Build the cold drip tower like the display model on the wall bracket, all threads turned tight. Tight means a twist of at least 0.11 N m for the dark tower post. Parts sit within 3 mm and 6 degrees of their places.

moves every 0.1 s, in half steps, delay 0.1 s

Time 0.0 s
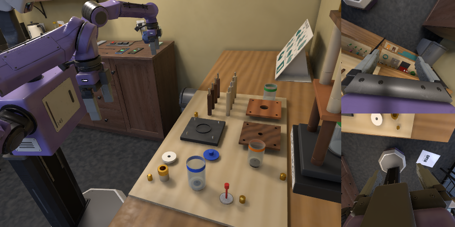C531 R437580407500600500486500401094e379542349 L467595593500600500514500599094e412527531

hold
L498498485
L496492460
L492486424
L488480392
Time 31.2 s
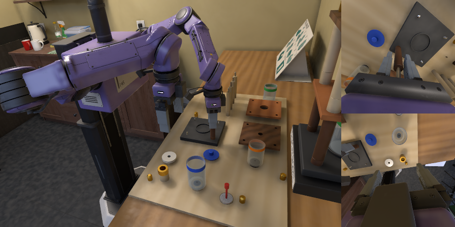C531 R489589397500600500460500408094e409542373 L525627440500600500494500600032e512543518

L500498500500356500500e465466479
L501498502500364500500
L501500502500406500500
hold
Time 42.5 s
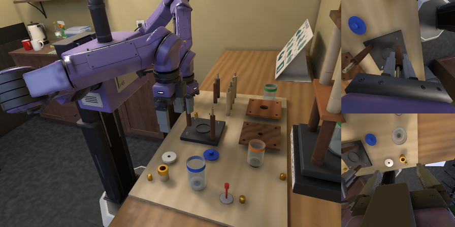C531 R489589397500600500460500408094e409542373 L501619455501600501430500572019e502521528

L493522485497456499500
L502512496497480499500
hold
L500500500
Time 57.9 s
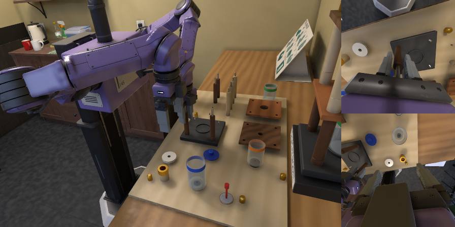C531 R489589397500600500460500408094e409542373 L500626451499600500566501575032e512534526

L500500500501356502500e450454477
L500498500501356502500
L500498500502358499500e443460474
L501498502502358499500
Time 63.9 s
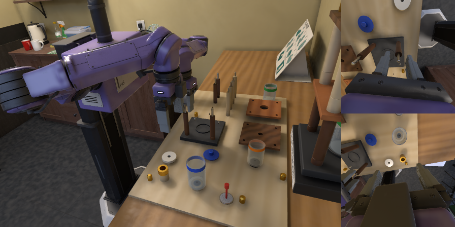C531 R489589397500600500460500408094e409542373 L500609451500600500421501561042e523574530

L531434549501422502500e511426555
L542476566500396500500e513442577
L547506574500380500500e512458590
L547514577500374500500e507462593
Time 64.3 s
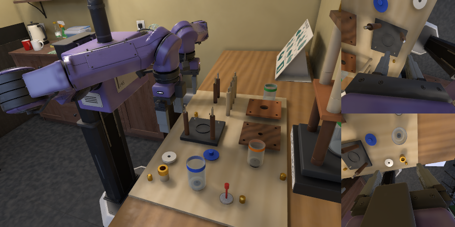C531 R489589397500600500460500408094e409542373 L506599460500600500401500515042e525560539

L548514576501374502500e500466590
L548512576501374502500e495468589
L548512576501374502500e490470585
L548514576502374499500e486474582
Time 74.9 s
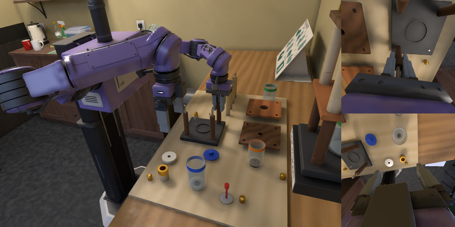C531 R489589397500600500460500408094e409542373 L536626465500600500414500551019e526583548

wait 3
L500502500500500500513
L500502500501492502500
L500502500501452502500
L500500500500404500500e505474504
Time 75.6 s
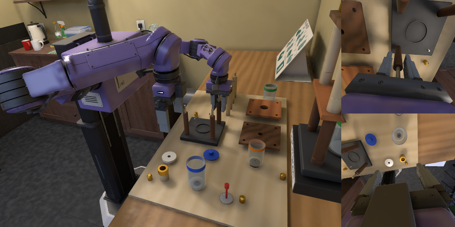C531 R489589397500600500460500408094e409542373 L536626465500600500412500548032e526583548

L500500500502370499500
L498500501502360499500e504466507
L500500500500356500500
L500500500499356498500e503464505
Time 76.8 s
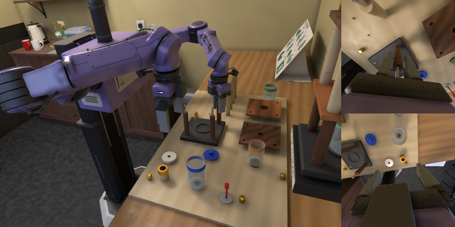C531 R489589397500600500460500408094e409542373 L536626465500600500548500412032e527563548

L500498500500358500500e494462494
L500500500500358500500
L501500502500356500500e491460494
L501500502500356500500
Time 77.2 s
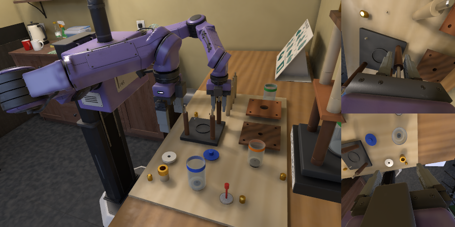C531 R489589397500600500460500408094e409542373 L536626465500600500599500483032e525556547

L500498500500356500500e488460489
L500498500500358500500
L500500500500358500500e485458484
L500500500502358499500e481456481
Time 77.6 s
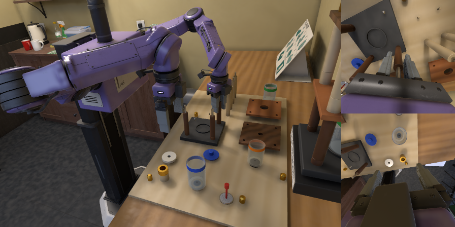C531 R489589397500600500460500408094e409542373 L536626465500600500575500566032e523548545

L500500500502356499500
L498498501500356500500e477456479
L500498500500356500500
L498500501500358500500e473458477
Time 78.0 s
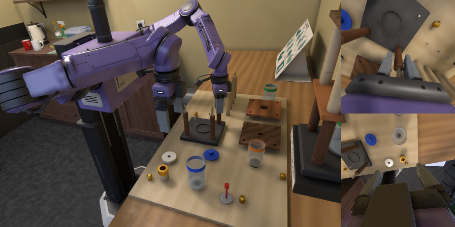C531 R489589397500600500460500408094e409542373 L536626465500600500494500600032e519539541

L500500500502358499500
L500500500502366499500e468462473
L500498500499406498500
L500498500499454498500
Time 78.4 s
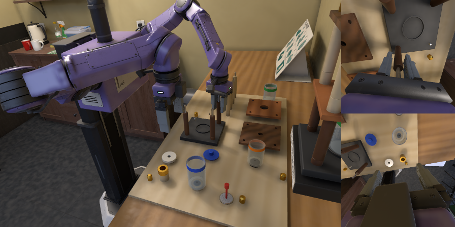C531 R489589397500600500460500408094e409542373 L536626465500600501420499560032e514532535

hold
L501500502
hold
L500500500500502500468
hold
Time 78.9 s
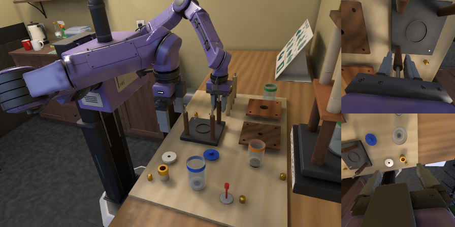C531 R489589397500600500460500408094e409542373 L536626465500600500414500551032e513530535

L500498500500508500500
L501498502498550501500
L501498502498598501500e527530528
L500500500499630503500
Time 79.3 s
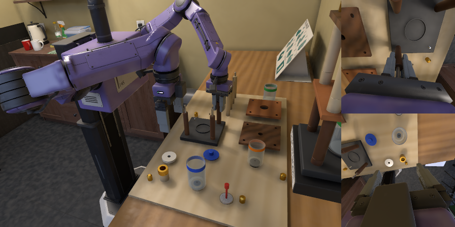C531 R489589397500600500460500408094e409542373 L536626465500600500424500565019e513530535

L500500500501640502500e535550532
L500500500500642500500
L500500500498644501500e530550528
L500500500498644501500
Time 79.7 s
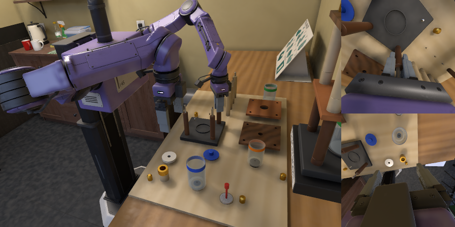C531 R489589398500600500460500408094e409542373 L536626465500600500501500600019e519538541

L500500500498644501500e523550521
L500500500500642500500
L500500500500642500500e518550517
L500500500501644502500
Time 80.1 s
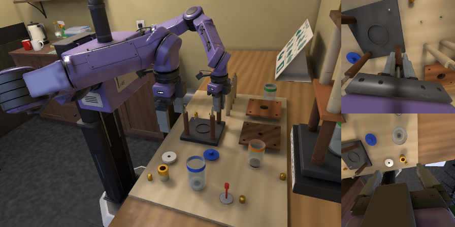C531 R489589397500600500460500408094e409542373 L536626466500600500579500561019e523546545

L500500500501644502500e514548510
L500500500498644501500
L500500500498642501500e510546512
L500500500498644501500
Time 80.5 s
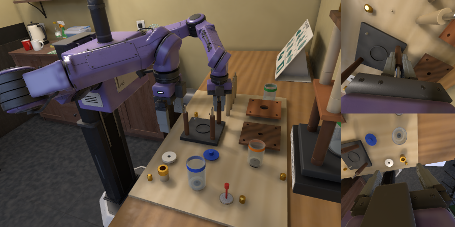C531 R489589397500600500460500408094e409542373 L536626466500600500597500476019e525555547

L499500498498644501500e507544507
L499500498500644500500e506544501
L499500498500642500500
L500500500498642501500e503542505
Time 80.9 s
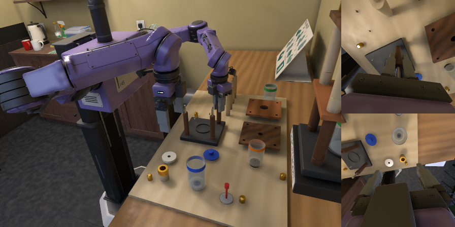C531 R489589398500600500460500408094e409542373 L536626466500600500541500409019e526562548

L500500500499644503500
L498500501500644500500e499544503
L498500501500644500500
L500500500498644501500e498544501
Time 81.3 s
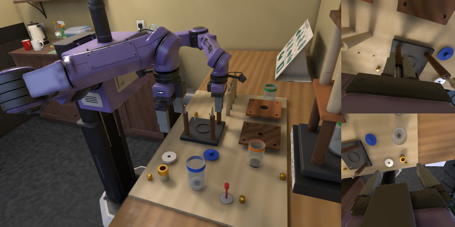C531 R489589397500600500460500408094e409542373 L536626465500600500455500411019e527569549

L500500500499644503500
L498500501500644500500e496542498
L500500500500642500500
L500500500500642500500e494542494
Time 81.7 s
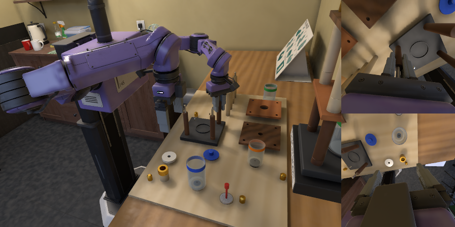C531 R489589397500600500460500408094e409542373 L536626465500600500402500480019e527576549

L500500500498634501500
L500500500498594501500
hold
L500500500500514500500
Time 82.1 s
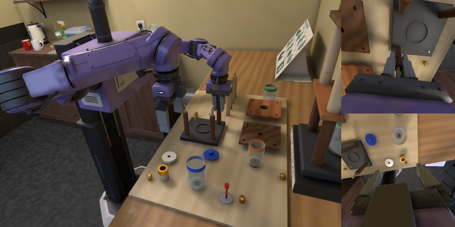C531 R489589397500600500460500408094e409542373 L536626465500600500414500550019e526583548

hold
hold
L500498500500498500513
L500498500498490501500
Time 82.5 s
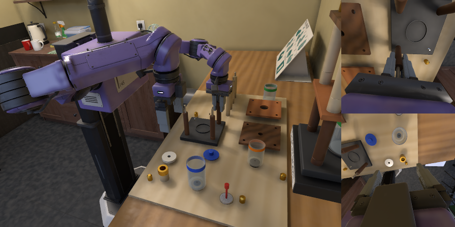C531 R489589397500600500460500408094e409542373 L536626465500600500415500553023e526583548

L500498500498450501500e502490503
L498500501500404500500e504478502
L498500501501370502500e505470504
L500500500501358502500
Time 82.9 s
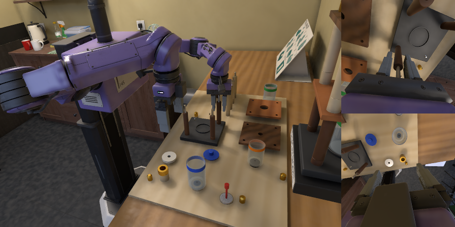C531 R489589397500600500460500408094e409542373 L536626465500600500402500518032e526581548

L500500500500356500500e504462507
L500498500502356499500
L498498501502356499500e502462503
L501498502500356500500
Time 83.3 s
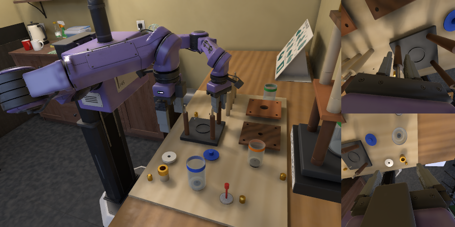C531 R489589397500600500460500408094e409542373 L536626465500600500425500434032e527574549

L500500500500356500500e500466500
L500500500500358500500
L500500500501358502500e498466494
L501500502500358500500
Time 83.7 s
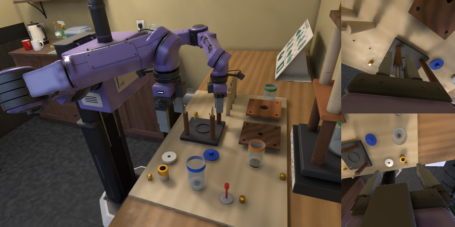C531 R489589397500600500460500408094e409542373 L536626465500600500505500400032e527567549

L500500500500356500500e497464495
L500498500502356499500
L500498500501356502500e494462494
L500498500501356502500
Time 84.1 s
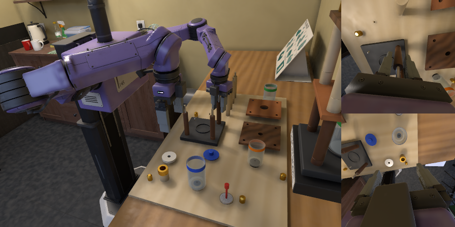C531 R489589397500600500460500408094e409542373 L536626465500600500581500442032e526560548

L500500500500358500500e491462494
L500500500502358499500
L498500501500358500500e488458489
L500498500500356500500e487458487
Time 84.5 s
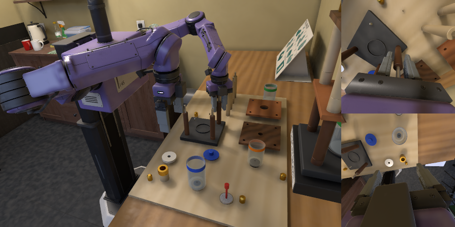C531 R489589398500600500460500408094e409542373 L536626465500600500596500527032e525552546

L498498501500356500500
L500500500500356500500e482458483
L500500500500356500500
L500500500501358502500e478458481
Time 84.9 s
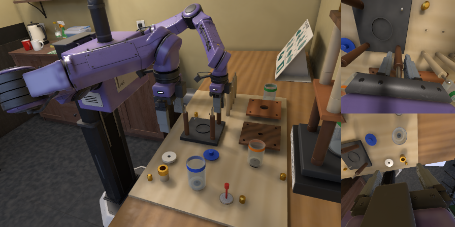C531 R489589397500600500460500408094e409542373 L536626465500600500538500592032e522544544

L501498502501358502500
L500498500500356500500e475458476
L500500500502356499500
L500500500500366500500e470462472
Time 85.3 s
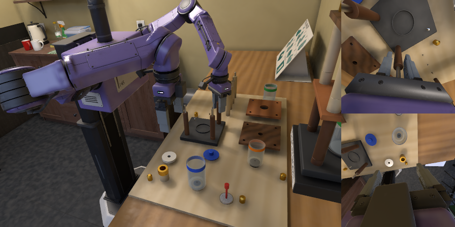C531 R489589397500600500460500408094e409542373 L536626465500600500451500587032e517536539

L501500502500408500500
L501500502500454500500
hold
L500500500
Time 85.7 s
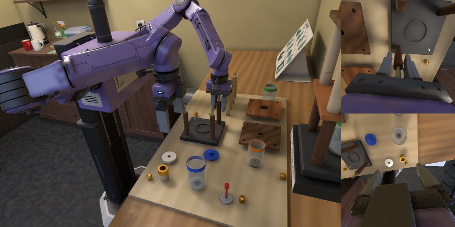C531 R489589397500600500460500408094e409542373 L536626466499600500414500551032e513530535

hold
L497498499500502500468
hold
L498498501499508498500
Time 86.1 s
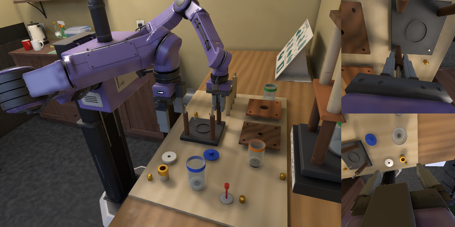C531 R489589397500600500460500408094e409542373 L536626465500600500414500551019e513530535

L497498499499546498500e513514513
L497500499500592500500
L497500499500624500500e532540527
L497500499500634500500
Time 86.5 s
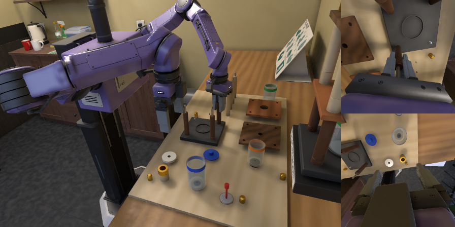C531 R489589397500600500460500408094e409542373 L536626465500600500437500578019e515532537

L497500499500634500500e530546528
L497500499500636500500
L497500499500636500500e525548524
L497500499501636502500
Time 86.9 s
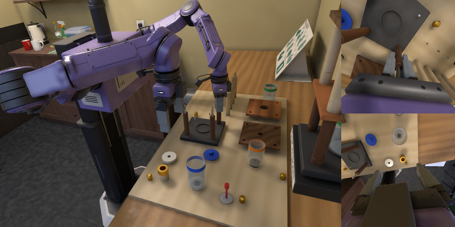C531 R489589397500600500460500408094e409542373 L536626465501600500516500599019e520540542

L497500499501634502500e520548520
L497500499501634502500
L498500501500636500500e517548515
L498500501500636500500
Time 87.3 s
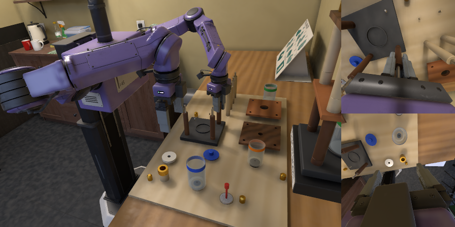C531 R489589397500600500460500408094e409542373 L536626465500600500584500554019e523548545

L498500501500636500500e512544511
L497500499500634500500
L497500499500634500500e509542506
L498498501500634500500
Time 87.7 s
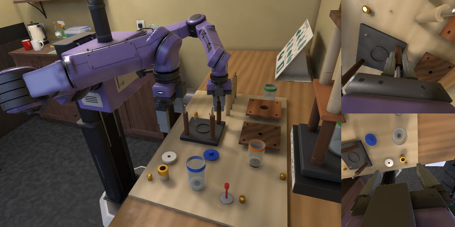C531 R489589397500600500460500408094e409542373 L536626465500600500596500472019e525555547

L498498501500636500500e507544507
L498500501500636500500
L497500499500634500500e504542502
L497500499500634500500
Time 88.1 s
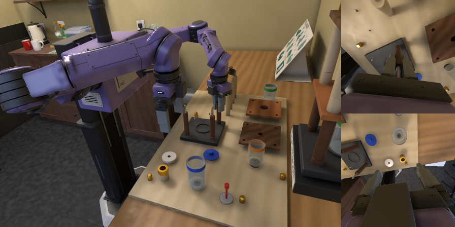C531 R489589397500600500460500408094e409542373 L536626465500600500543500409019e527562549

L497500499500634500500e503540501
L497500499500636500500
L498500501500636500500e500540500
L497498499500636500500
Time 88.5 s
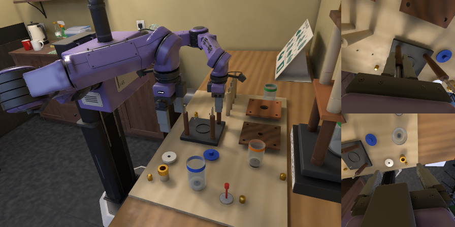C531 R489589397500600500460500408094e409542373 L536626465500600500461500408019e527569549

L497498499500634500500e498540497
L497500499500634500500
L497500499500634500500e496538498
L497500499500634500500
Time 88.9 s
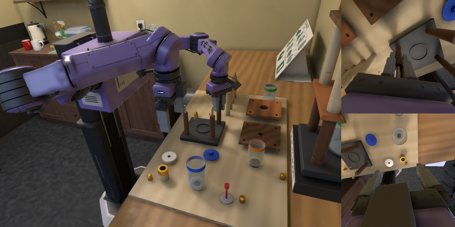C531 R489589398500600500460500408094e409542373 L536626466500600500405500468019e527576549

L497498499500628500500e495536496
L497498499500616500500
L497498499500592500500e489550490
L497498499500568500500e479576482
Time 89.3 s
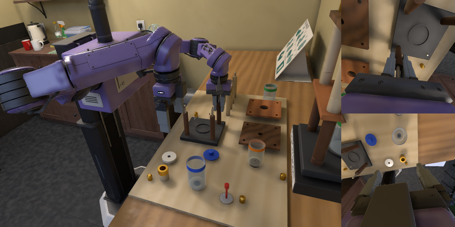C531 R489589397500600500460500408094e409542373 L536626466500600500410500543019e526582548

L497498499500540500500e478572481
hold
hold
hold
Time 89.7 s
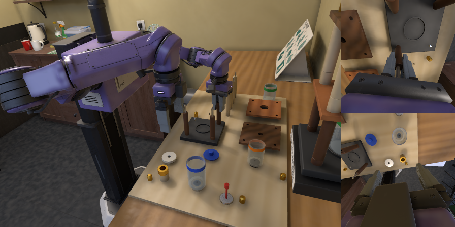C531 R489589397500600500460500408094e409542373 L536626466500600500422500563019e523592546

hold
L499500498500500500513
L499500498498492501500
L499500498498452501500
L500500500500406500500e509476506
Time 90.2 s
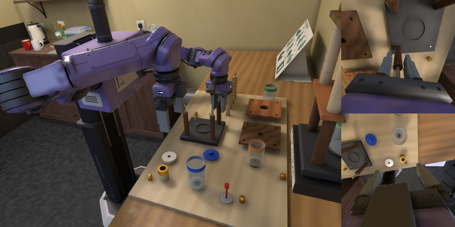C531 R489589397500600500460500408094e409542373 L536626465500600500422500562032e523593545

L501500502500372500500
L501500502500370500500e510468508
L501498502500410500500
L498500501500456500500
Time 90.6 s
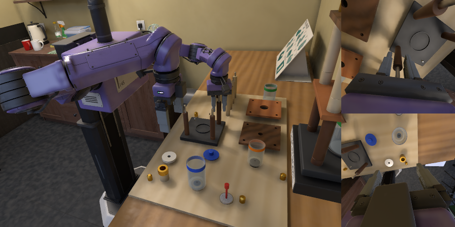C531 R489589397500600500460500408094e409542373 L536626465500600500400500500032e524587547

hold
hold
L500500500
L500500500500500500468
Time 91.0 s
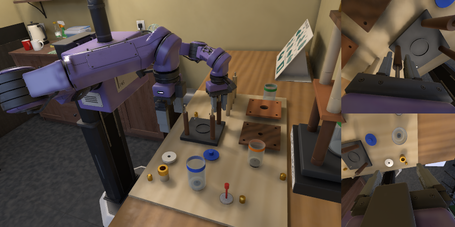C531 R489589397500600500460500408094e409542373 L536626465500600500402500481032e525586547

L500500500501500502500
L500500500499506503500
L500500500501530502500
L500500500500554500500e495518496
